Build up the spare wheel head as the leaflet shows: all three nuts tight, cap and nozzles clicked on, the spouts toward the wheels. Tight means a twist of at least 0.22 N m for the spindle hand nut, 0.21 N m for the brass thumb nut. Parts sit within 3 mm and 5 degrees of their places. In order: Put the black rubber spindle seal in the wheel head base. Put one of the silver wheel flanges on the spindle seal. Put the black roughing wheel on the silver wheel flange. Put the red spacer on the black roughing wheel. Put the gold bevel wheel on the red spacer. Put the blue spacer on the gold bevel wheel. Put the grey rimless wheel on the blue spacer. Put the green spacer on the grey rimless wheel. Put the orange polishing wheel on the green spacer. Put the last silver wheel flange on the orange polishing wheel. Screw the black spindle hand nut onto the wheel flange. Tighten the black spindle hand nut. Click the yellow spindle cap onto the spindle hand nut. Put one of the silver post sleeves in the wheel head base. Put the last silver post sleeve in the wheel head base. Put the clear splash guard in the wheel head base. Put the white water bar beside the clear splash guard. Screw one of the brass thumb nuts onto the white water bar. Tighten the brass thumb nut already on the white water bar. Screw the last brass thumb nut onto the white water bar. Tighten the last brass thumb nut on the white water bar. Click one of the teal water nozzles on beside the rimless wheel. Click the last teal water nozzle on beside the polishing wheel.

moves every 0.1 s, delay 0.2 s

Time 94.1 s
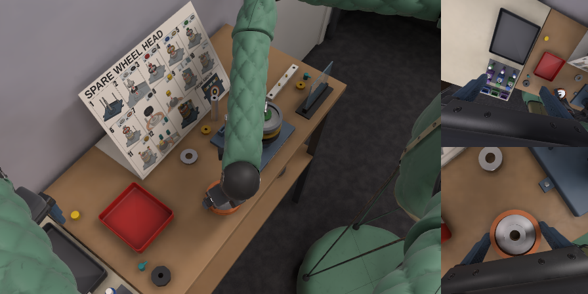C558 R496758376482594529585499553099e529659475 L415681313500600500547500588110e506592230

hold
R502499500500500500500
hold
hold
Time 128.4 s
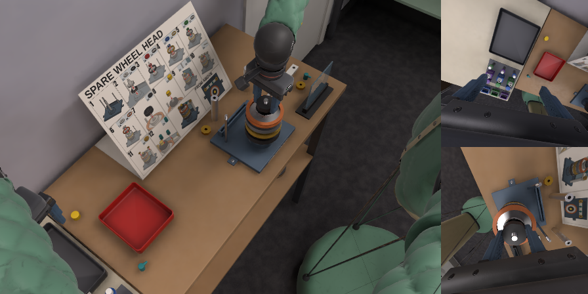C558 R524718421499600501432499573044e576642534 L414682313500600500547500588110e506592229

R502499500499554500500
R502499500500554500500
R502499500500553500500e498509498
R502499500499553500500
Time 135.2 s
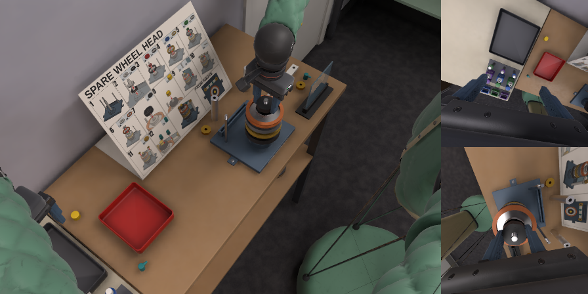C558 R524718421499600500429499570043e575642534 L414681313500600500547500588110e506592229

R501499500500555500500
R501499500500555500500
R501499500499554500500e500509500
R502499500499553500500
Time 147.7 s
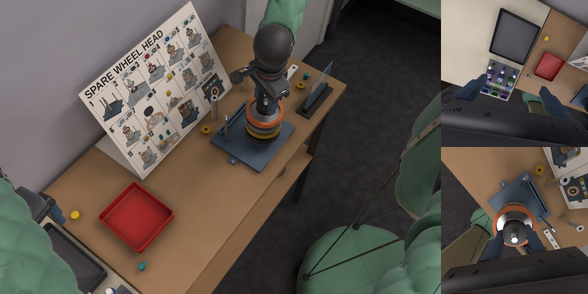C558 R524719421500600500457500590043e576643534 L414681313500600500547500588110e506592229

R502498500500534500500
R502498500500528500500
R502498500500522500500
R502498500500519500500
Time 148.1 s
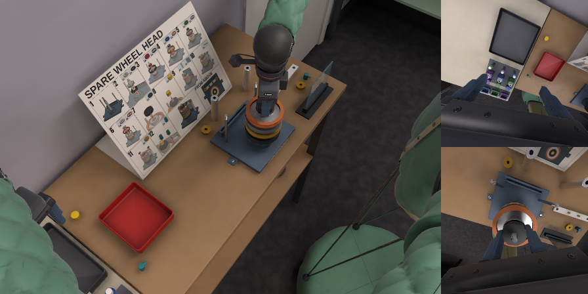C558 R524719421500600500514500599043e576646534 L414681313500600500547500588110e506593229

R502498500500518500500
R502498500500517500500e497502497
R502498500500517500500
R502499500500516500500
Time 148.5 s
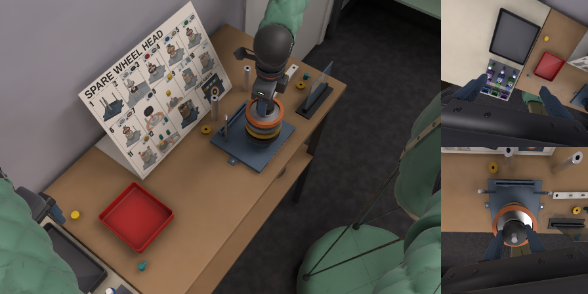C558 R524719421500600500541500591043e576647534 L414681313500600500547500588110e506593229

R502498500500513500500
R502498500500509500500
R502498500500507500500
R502498500500506500500
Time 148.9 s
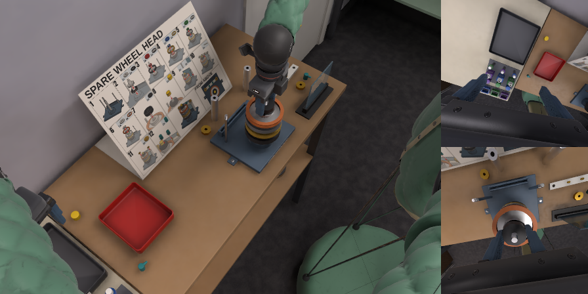C558 R524719421500600500559500581043e576648534 L414682313500600500547500588110e506592229

R502498500500506500500
R502498500500507500500
R502498500500507500500
R502498500500506500500
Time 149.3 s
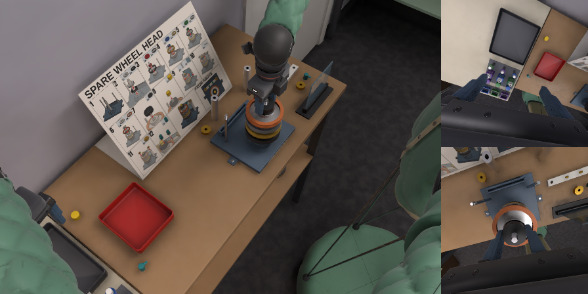C558 R524719421500600500565500576043e576648534 L414681313500600500547500588110e506592229

R502498500500506500500
R502499500500499500500
hold
R501499501500499500500
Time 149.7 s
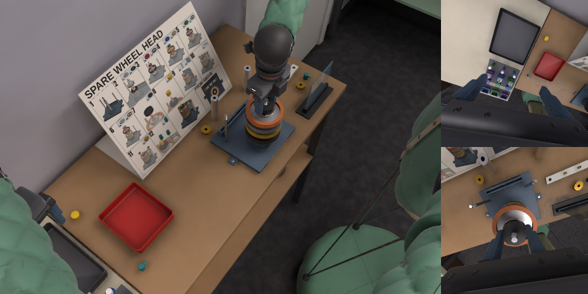C558 R524719421500600500569500572044e576649534 L414681313500600500547500588110e506592229

hold
hold
R501499501500499500518
hold
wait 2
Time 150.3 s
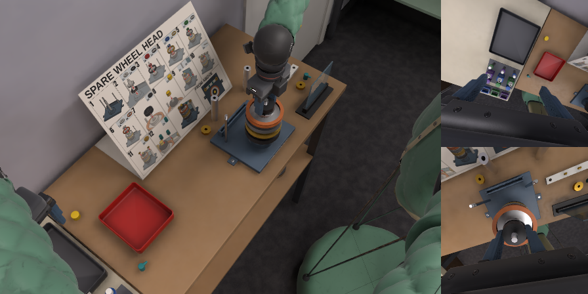C558 R524719421500600500568500573043e576649534 L415681313500600500547500588110e506592230

R502498500
hold
hold
hold
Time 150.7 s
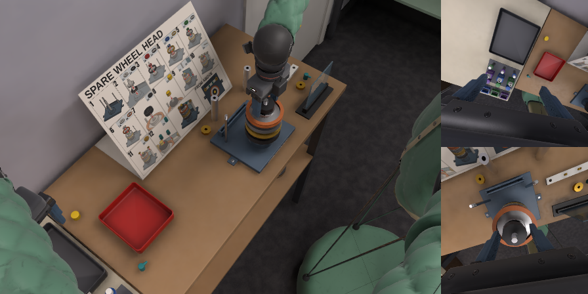C558 R524719421500600500568500573061e576649534 L414681313500600500547500588110e506592230

R502492500
R501484500
R499474499
R495468498500499501503
R485472493501496502500e485482489
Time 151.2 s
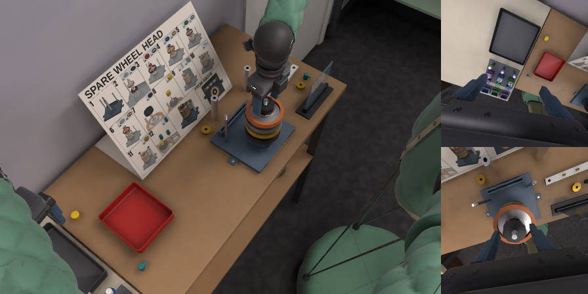C558 R523716421500600500568500573061e576647534 L414681313500600500547500588110e506592229

R475484488502493503493
R462499482503490504500
R452511479504489504490
R448516477504488505500
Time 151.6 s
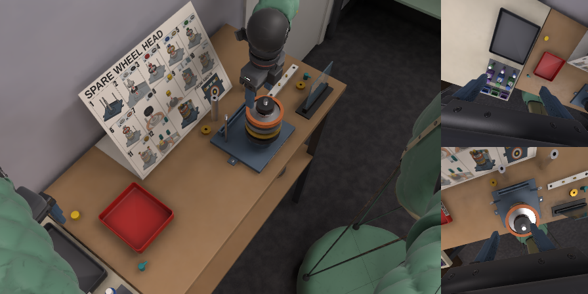C558 R517705418498600502563500577064e571640531 L415681313500600500547500588110e506592229

R447517476503487506500e463508465
R446518475503486507500e464507463 L503497501
R447517476503486508495
R447517476503487508500
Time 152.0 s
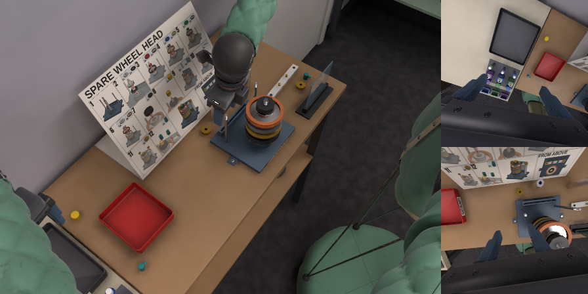C558 R494712408491599506549499587054e556642517 L414682313500600500547500588110e505592230

R445517475502487507497
R445518474501487507500
R445518474501486508500
R446517475501486508500e476512460
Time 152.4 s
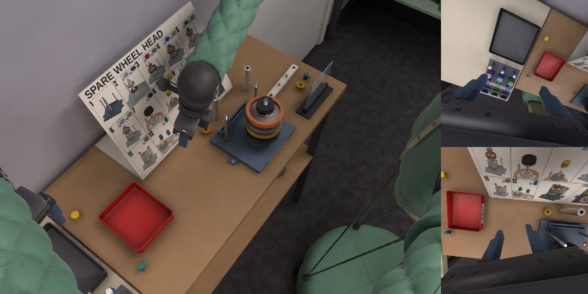C558 R470720397480598507530499595046e543645502 L414681313500600500547500588110e506592230

R445517474501486508495
R446516474501487508500
R446518474500487508500
R446517474499487508500
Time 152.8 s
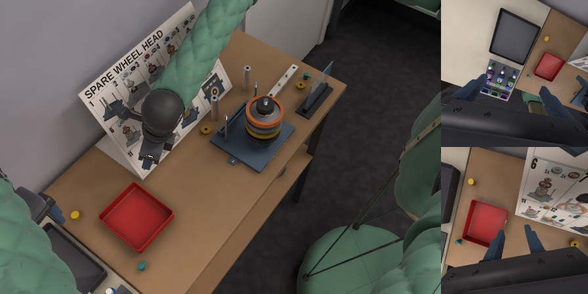C558 R446728385470595504510499599041e533650486 L414682313500600500547500588110e506592230

R447517474499486508495
R447516475499486508500
R449516475499487508500
R454517477499489508500
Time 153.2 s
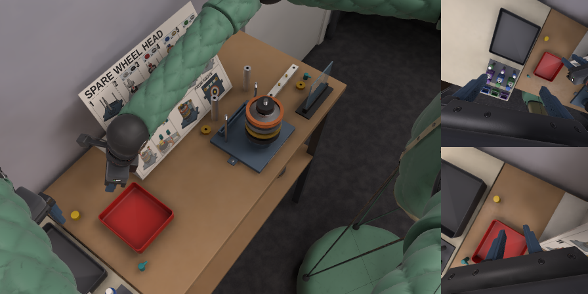C558 R422736373461592496490500600036e526658468 L414682313500600500547500588110e506592230

R465517482499491506500
R476516488499494505500
R486516494499496503503
R494512498499498502500
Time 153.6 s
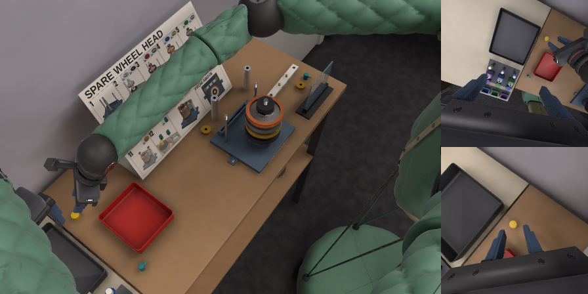C558 R402744363454588488474500596036e523667450 L414682313500600500547500588110e506592230

R499507500
R502501500500500501494
hold
R502499500
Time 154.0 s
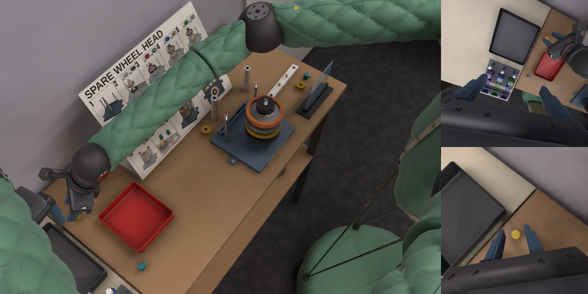C558 R397750361453587485470500595039e523672444 L414681313500600500547500588110e506592230

hold
hold
hold
hold
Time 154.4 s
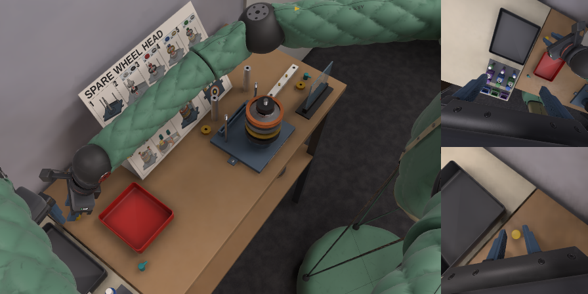C558 R397751361452587485470500595033e523672444 L414682313500600500547500588110e506592230

hold
R502497501
R503496501
hold
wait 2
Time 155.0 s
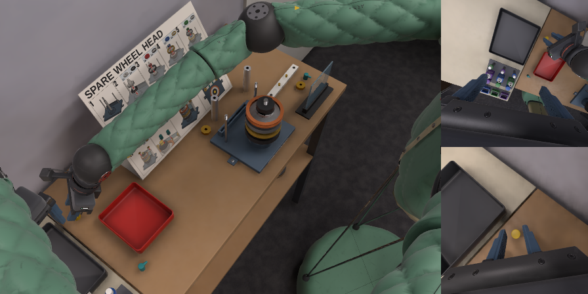C558 R398750361452587485470500595033e523672445 L414682313500600500547500588110e506592230

R502502500
R502506500499500500500
R503511500
R503514500
R503513500
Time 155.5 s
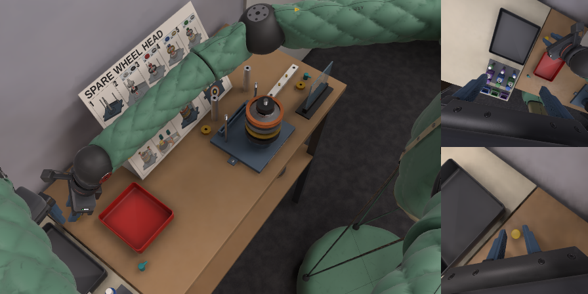C558 R398753361452587485470500595033e523673444 L414682313500600500547500588110e506592230

R502508501500500501466
hold
R502499501
hold
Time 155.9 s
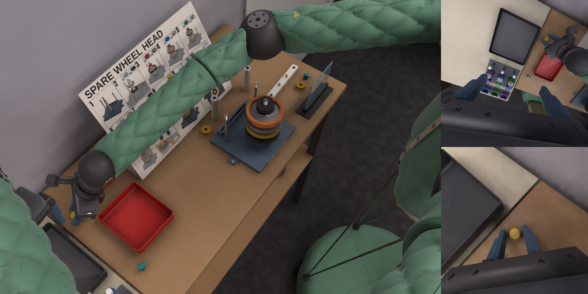C558 R398758361452586485470500595033e523676443 L414682313500600500547500588110e506592230

hold
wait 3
R502494500
R503489500
R507482503
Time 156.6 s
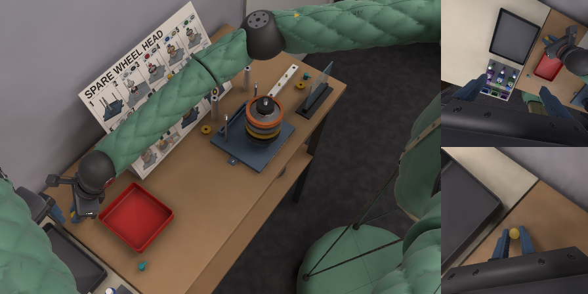C558 R398758361452586485470500595021e523676443 L414682313500600500547500588110e506592230

R514477507500499500500
R525475512500497500500e502488524
R536476516500496499500e506486535
R545476521500495499500
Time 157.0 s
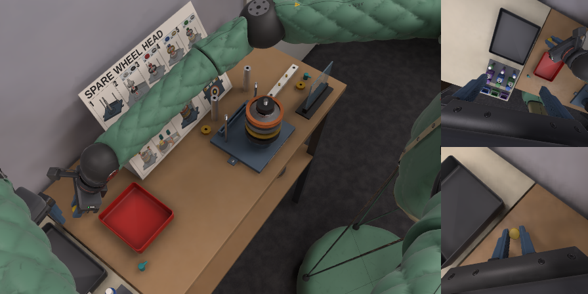C558 R402751363452586484469500595021e524672449 L414682313500600500547500588110e506592230

R551477524500494499500
R553477524500493499500
R554477524499493499500
R555478525499493499500e522487546
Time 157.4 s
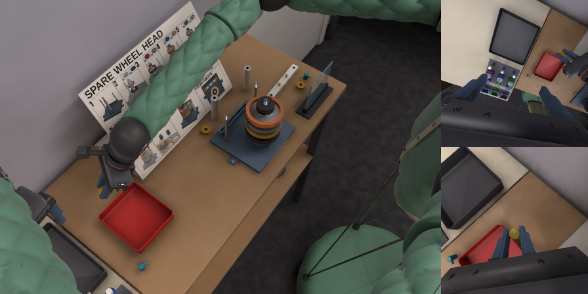C558 R421741372453586481462500592021e529664472 L415681313500600500547500588110e506592230

R555478525500493499500
R555477525500493499500
R555477525500494499500
R554477525500494500500e528486538
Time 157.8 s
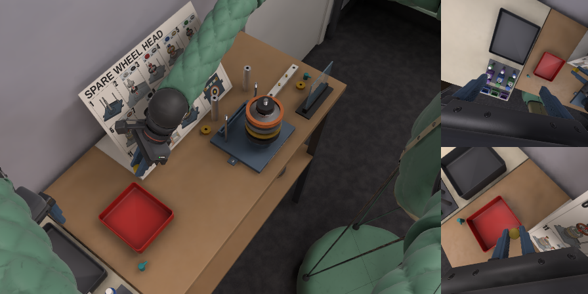C558 R444732383456586476452500588021e539656494 L414681313500600500547500588110e506592229

R554478524500493500500e529485536
R554478524500493499500e531486535
R555478525500493499500e534486535
R555478525500493499500e535486533
